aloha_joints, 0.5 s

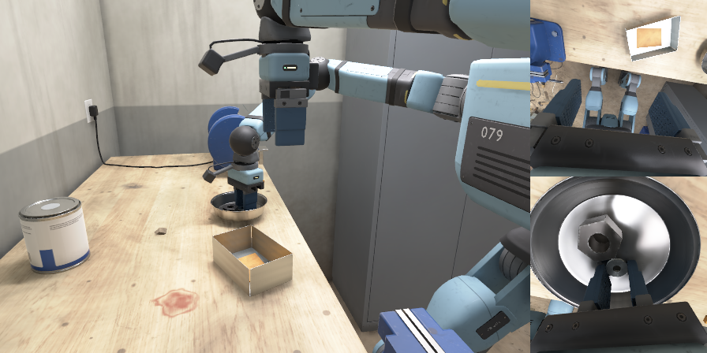R joints 104 47 -123 98 97 -67 17, 608 -329 26, 0 0 -100, 50 -87 0, 26. L joints 107 20 -90 89 106 -96 70, 588 47 292, 0 0 -100, 0 -100 0, 94. Torso joints 281. Camera 689 542 380, -15 -94 -30, -99 15 -1
[1.874, 0.356, -1.570, 1.556, 1.854, -1.680, 1.218, 1.00, 1.809, 0.827, -2.142, 1.710, 1.686, -1.163, 0.294, 0.28, 0.281]

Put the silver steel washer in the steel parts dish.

[1.873, 0.355, -1.570, 1.555, 1.854, -1.680, 1.217, 1.00, 1.807, 0.829, -2.141, 1.710, 1.684, -1.161, 0.285, 0.40, 0.280]
